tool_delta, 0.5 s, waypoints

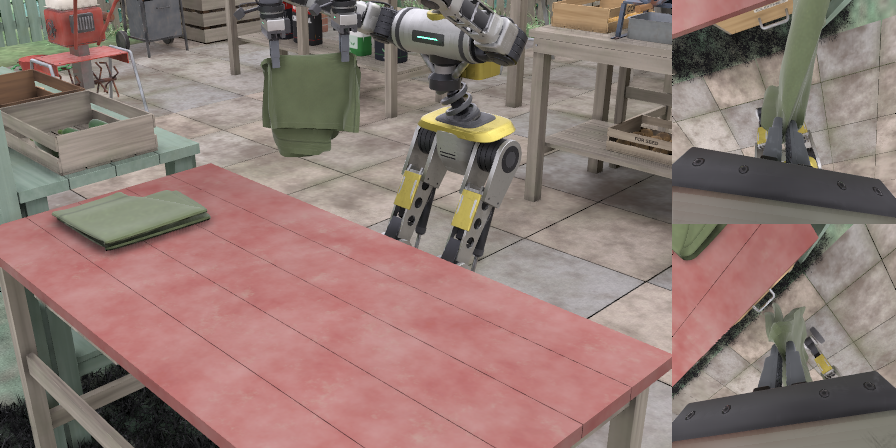R -177 497 2208, 1 100 -1, -23 1 97, 7. L 7 496 2253, -1 100 0, -23 0 97, 7. Base. Camera 1609, -1 40 92, 100 3 0

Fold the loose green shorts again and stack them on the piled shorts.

R500500499499501500498 L500500500501499500499 B499500496
